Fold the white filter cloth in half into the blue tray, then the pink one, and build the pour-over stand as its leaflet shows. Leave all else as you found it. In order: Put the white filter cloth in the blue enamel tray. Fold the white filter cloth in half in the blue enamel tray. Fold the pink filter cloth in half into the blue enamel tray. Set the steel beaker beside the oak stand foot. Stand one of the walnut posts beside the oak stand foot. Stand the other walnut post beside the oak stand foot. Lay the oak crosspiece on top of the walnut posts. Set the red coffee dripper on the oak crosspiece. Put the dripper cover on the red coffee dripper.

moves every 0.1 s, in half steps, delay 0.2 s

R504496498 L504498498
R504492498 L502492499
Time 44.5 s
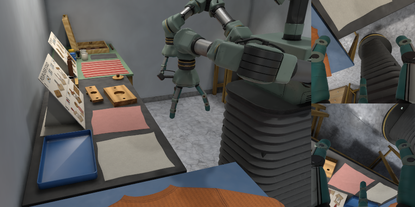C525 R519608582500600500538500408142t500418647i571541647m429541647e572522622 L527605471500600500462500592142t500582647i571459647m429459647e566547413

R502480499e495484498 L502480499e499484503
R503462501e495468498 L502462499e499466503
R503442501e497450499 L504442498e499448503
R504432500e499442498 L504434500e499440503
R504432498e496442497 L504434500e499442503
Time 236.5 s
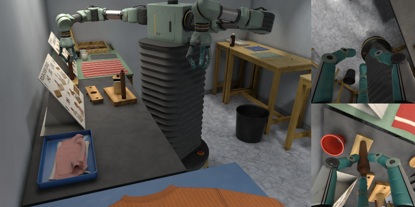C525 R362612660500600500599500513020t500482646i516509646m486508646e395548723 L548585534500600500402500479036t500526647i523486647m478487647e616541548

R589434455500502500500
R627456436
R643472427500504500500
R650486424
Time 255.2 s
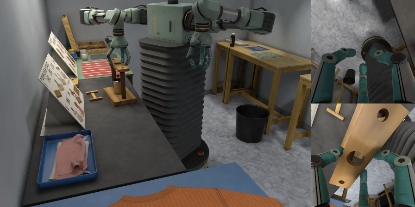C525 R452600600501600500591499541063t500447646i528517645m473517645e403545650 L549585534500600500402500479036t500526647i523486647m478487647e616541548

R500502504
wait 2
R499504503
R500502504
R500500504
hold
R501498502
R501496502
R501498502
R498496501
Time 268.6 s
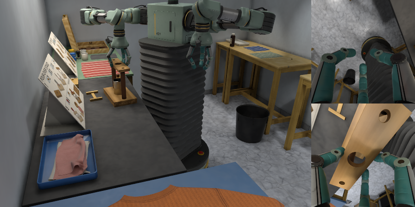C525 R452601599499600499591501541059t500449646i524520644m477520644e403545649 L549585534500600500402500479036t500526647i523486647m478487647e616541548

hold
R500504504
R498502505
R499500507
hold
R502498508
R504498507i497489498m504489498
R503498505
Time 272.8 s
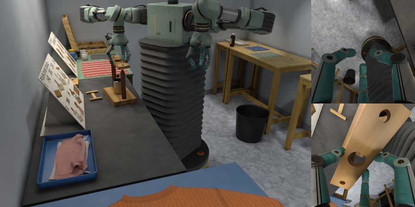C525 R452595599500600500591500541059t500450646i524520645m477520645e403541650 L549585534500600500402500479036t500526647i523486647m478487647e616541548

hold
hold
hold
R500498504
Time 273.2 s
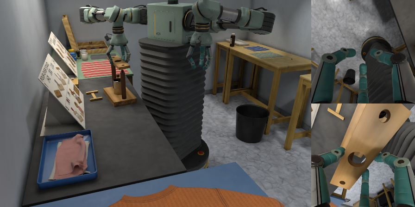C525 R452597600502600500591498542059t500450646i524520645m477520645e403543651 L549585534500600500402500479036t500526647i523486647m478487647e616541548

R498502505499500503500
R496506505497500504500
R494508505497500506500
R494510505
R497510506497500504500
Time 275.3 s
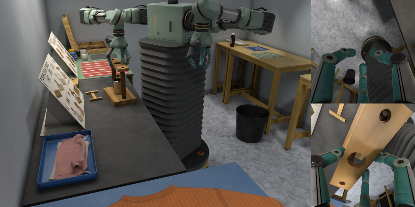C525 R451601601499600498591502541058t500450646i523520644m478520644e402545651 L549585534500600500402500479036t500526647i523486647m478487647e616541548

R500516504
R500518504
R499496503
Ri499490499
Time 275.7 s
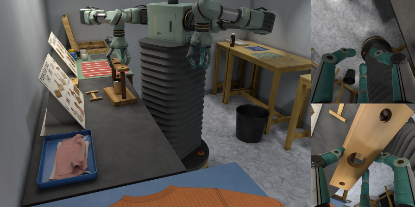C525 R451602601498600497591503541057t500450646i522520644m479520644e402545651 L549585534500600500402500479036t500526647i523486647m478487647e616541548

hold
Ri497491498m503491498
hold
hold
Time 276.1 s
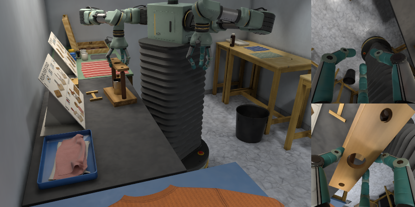C525 R451602600499600498591502541057t500450646i522520644m479520644e402545651 L549585534500600500402500479036t500526647i523486647m478487647e616541548

R500498504
R499502503
R499504503
R499506503
R500506504
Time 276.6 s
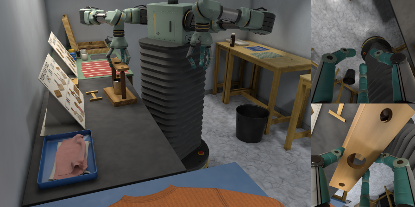C525 R451602601499600498591502541057t500450646i522520644m479520644e402545651 L549585534500600500402500479036t500526647i523486647m478487647e616541548

R500506504
R500508504
R499506503
R500504504
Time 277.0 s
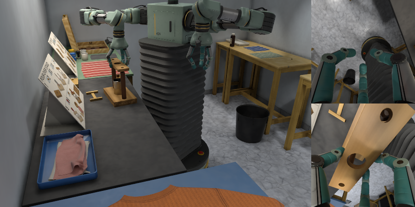C525 R451602601498600497591503541057t500450646i521520644m479520644e402545651 L549585534500600500402500479036t500526647i523486647m478487647e616541548

R500500504
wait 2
R502498504
hold
R501498502
R498496501
R496498502
R497500504i498491498m502490498
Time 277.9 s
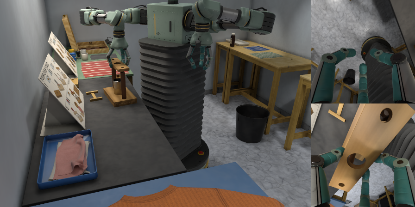C525 R451602600498600498591502541057t500450646i521520644m479520644e402545651 L549585534500600500402500479036t500526647i523486647m478487647e616541548

R499502503
R499504503
R501504502
hold
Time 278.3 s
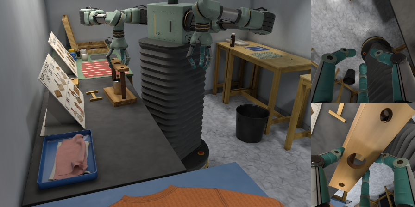C525 R451602600498600498591502541057t500450646i522520644m479520644e402545651 L549585534500600500402500479036t500526647i523486647m478487647e616541548

R500502504
R497500506
hold
R499498507
R504496507
R504498507
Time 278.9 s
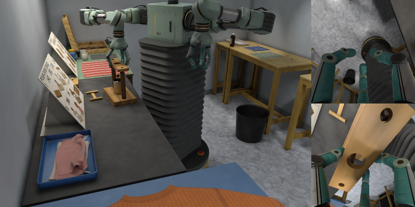C525 R451602601498600498591502541057t500450646i522520644m479520644e402545652 L549585534500600500402500479036t500526647i523486647m478487647e616541548

hold
R504496503
R503498501
R503500501
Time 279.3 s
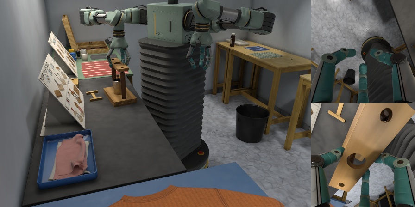C525 R451602601498600498591502541057t500450646i522520644m479520644e402545652 L549585534500600500402500479036t500526647i523486647m478487647e616541548

R501502502
R500504504
R500504504
hold
hold
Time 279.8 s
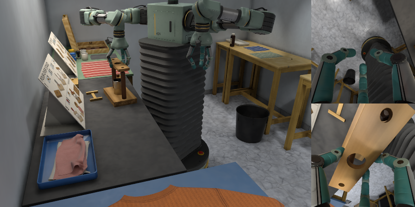C525 R451602601498600498591503541057t500450646i522520644m479520644e402545651 L549585534500600500402500479036t500526647i523486647m478487647e616541548

R501500502
hold
R503500501
R500498500
R500498500
R500496500
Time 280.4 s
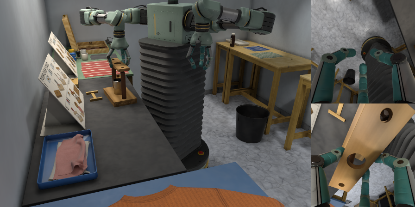C525 R451602601498600498591502541057t500450646i522520644m479520644e402545651 L549585534500600500402500479036t500526647i523486647m478487647e616541548

R498496501
R498498501i499490499m501489498
R498500501
R498502501
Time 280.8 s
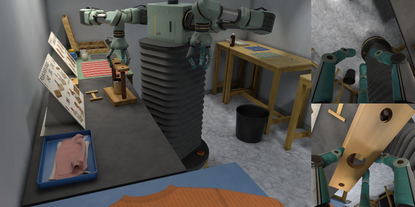C525 R451602600499600498591502541057t500450646i522520644m479520644e402545651 L549585534500600500402500479036t500526647i523486647m478487647e616541548

R499504503
hold
R502504504
R500502504
R497500504
hold
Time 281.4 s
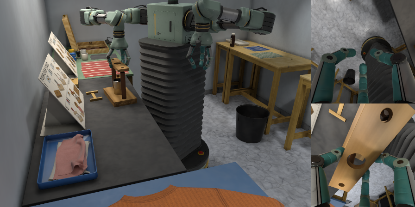C525 R451602600498600498591502541057t500450646i522520644m479520644e402545651 L549585534500600500402500479036t500526647i523486647m478487647e616541548

R496500505
R496496505
R497498506
R498498505
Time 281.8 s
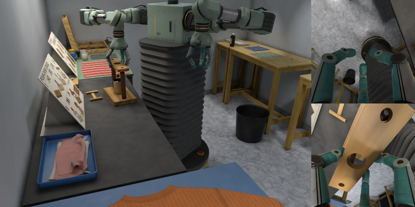C525 R451602600498600498591502541057t500450646i522520644m479520644e402545651 L549585534500600500402500479036t500526647i523486647m478487647e616541548

R499496507
R501498506
R500500504
R499502503
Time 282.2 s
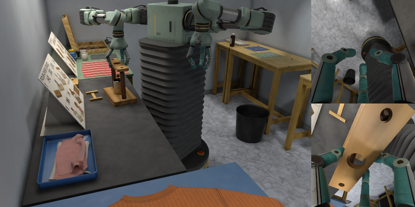C525 R450602601499600498591502541057t500450646i522520644m479520644e402545652 L549585534500600500402500479036t500526647i523486647m478487647e616541548

R499504503
Ri497491498m503491498
R499504503
hold
R500500504
R501500506
hold
R502498508
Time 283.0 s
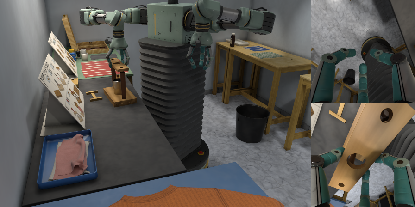C525 R450602601498600498591502541057t500450646i521520644m479520644e402545652 L549585534500600500402500479036t500526647i523486647m478487647e616541548

hold
hold
R505496504
R505498504
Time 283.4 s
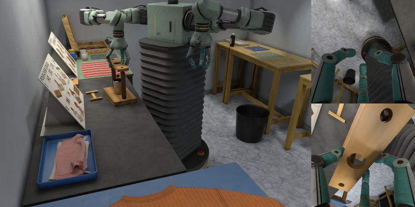C525 R451602601498600498591502541057t500450646i521520644m479520644e402545652 L549585534500600500402500479036t500526647i523486647m478487647e616541548

R502500504
R499502503
hold
R499504503
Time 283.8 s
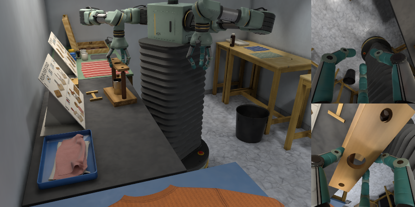C525 R451602601498600498591502541057t500450646i521520644m479520644e402545652 L549585534500600500402500479036t500526647i523486647m478487647e616541548

hold
R501502502
R504500503
hold
R505498504
R504496503
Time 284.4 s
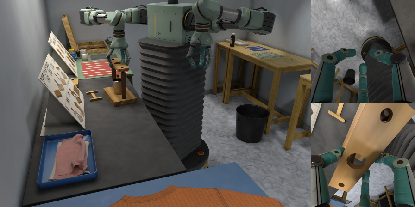C525 R451602601498600498591502541057t500450646i521520644m479520644e402545652 L549585534500600500402500479036t500526647i523486647m478487647e616541548

R504498503
R502498499
R502496499
R502498499
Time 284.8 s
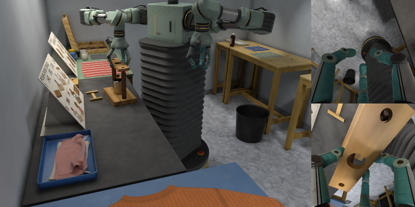C525 R452602601498600498591502541057t500450646i521520644m479520644e402545651 L549585534500600500402500479036t500526647i523486647m478487647e616541548

R501500502
R501502502
R499504503
hold
R500504504
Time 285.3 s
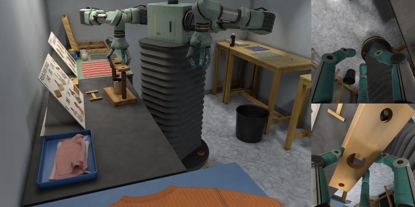C525 R452602600498600498591502541057t500450646i521520644m479520644e402545651 L549585534500600500402500479036t500526647i523486647m478487647e616541548

R500502504
R499500503
R498500501
R497498499
R499496498
R500498500
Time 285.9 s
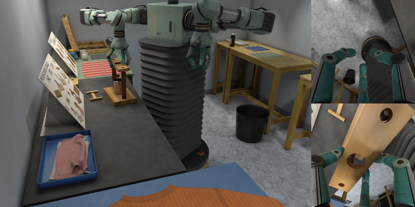C525 R452602600498600498591502541057t500450646i521520644m479520644e402545651 L549585534500600500402500479036t500526647i523486647m478487647e616541548

hold
R499496503
R496498502
R497500504
R499502503
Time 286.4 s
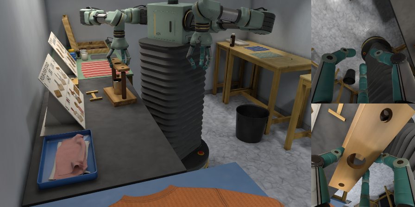C525 R452602600499600498591502541057t500450646i521520644m479520644e402545651 L549585534500600500402500479036t500526647i523486647m478487647e616541548

R502504504
hold
R499504503
R500504504
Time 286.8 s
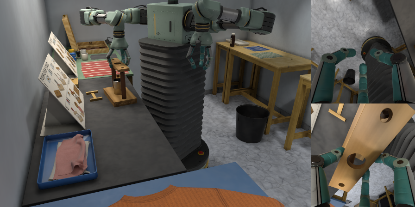C525 R451602600498600498591502541057t500450646i521520644m479520644e402545651 L549585534500600500402500479036t500526647i523486647m478487647e616541548

hold
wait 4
R496502505
R497500504
R499502503
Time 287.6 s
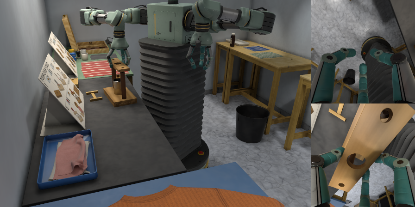C525 R451602600498600498591503542057t500450646i521520644m479520644e402545651 L549585534500600500402500479036t500526647i523486647m478487647e616541548

hold
R501504502
R500506504
R497504504
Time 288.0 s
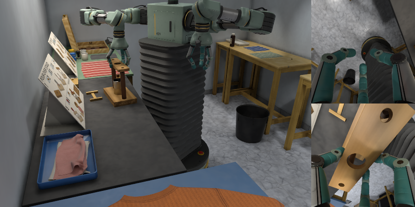C525 R451602600498600498591503541057t500450646i521520644m479520644e402545651 L549585534500600500402500479036t500526647i523486647m478487647e616541548

R496502505
hold
hold
hold
R500504504
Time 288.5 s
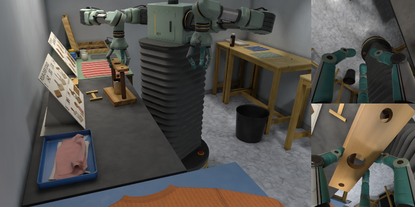C525 R451602600498600498591503542057t500450646i521520644m479520644e402545651 L549585534500600500402500479036t500526647i523486647m478487647e616541548

hold
R497502504
R494500505
R495500507
R495498507
R497498508
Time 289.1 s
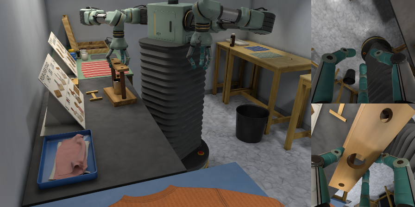C525 R450602600498600498591502542057t500450646i521520644m479520644e402545651 L549585534500600500402500479036t500526647i523486647m478487647e616541548

hold
R499496507
hold
R500500504
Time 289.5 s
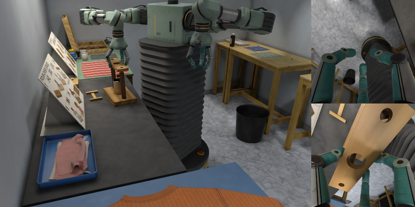C525 R450602600498600498591502542057t500450646i521520644m479520644e402545652 L549585534500600500402500479036t500526647i523486647m478487647e616541548

R499502503
hold
R499504503
R501504502
hold
R498500505
R499500507
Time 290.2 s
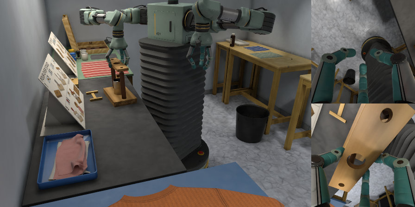C525 R450602600498600498591502541057t500450646i521520644m479520644e402545652 L549585534500600500402500479036t500526647i523486647m478487647e616541548

R500500509
R502498508
hold
R501498506
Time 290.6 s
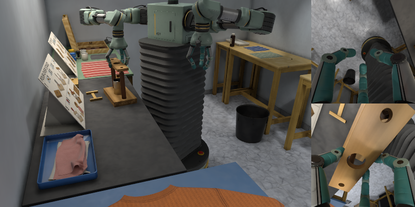C525 R450602601498600498591502541057t500450646i521520644m479520644e402545652 L549585534500600500402500479036t500526647i523486647m478487647e616541548

R503496505
R503498505
R502500504
R501502502
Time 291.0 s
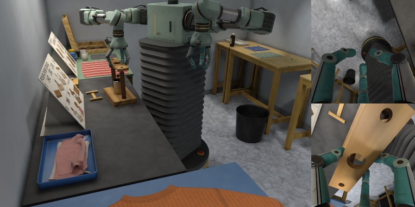C525 R450602602498600498591502541057t500450646i521520644m479520644e402545652 L549585534500600500402500479036t500526647i523486647m478487647e616541548

R501504502
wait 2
R497502504
R501500506
hold
R503498505
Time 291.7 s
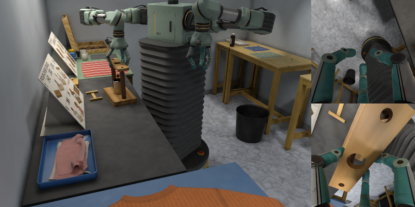C525 R451602601498600498591503541057t500450646i521520644m479520644e402545652 L549585534500600500402500479036t500526647i523486647m478487647e616541548

R505496504
R505498502
hold
R504496503
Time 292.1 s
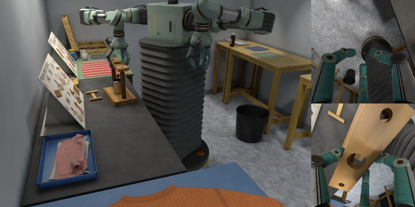C525 R451602602498600498591502541057t500450646i521520644m479520644e402545652 L549585534500600500402500479036t500526647i523486647m478487647e616541548

R504498503
R501500502
R501502502
R499504503
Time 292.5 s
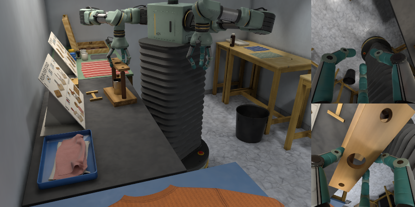C525 R452602601499600498591502541057t500450646i521520644m479520644e402545651 L549585534500600500402500479036t500526647i523486647m478487647e616541548

hold
hold
hold
R499500503
hold
R501498502
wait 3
